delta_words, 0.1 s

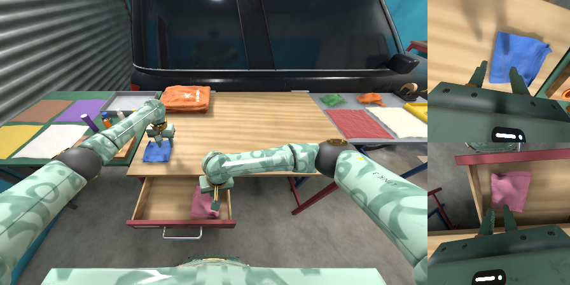R 6 556 224, -3 100 5, -98 -2 -18, 20. L -236 534 454, -4 100 0, -100 -4 0, 48. Base. Head 0 49. Camera 1395, 0 75 66, 100 0 0

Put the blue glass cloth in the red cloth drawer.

R right 8 up 2 near 8 ccw 8 tipleft 1 close 2 L right 1 down 10 away 1 close 1 B500500500 E500499
